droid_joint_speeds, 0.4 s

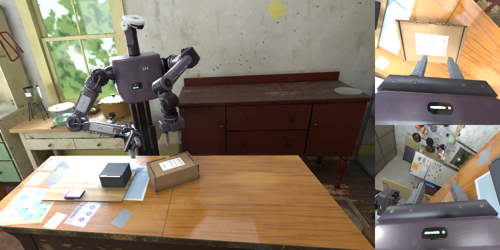R joints 11 42 -71 114 69 -17 -102, 508 -173 176, 100 -1 0, 0 -52 -86, 60. L joints 108 3 -119 66 -70 27 -27, 572 5 201, 1 0 -100, 1 100 0, 47. Torso joints 865. Base. Camera 1502 -285 743, -84 33 -42, 40 92 -7

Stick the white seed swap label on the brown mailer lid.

[0.00, 0.01, 0.00, 0.00, 0.00, 0.00, 0.01, 0.45, 0.12, 0.16, 0.02, 0.12, -0.08, 0.05, -0.08, 0.43, 0.000, 0.000, 0.000, 0.000]
